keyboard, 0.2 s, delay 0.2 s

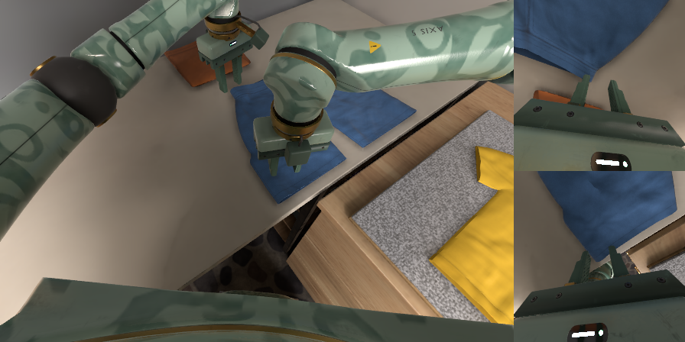R 53 370 222, 0 100 0, 98 0 18, 34. L -65 375 465, 0 100 -1, -72 -1 -70, 35. Base. Head 5 60. Camera 559, 0 87 50, 100 0 0

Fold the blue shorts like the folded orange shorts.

R> a2 f3 s5 q6 L> d7 f2 w6 e2
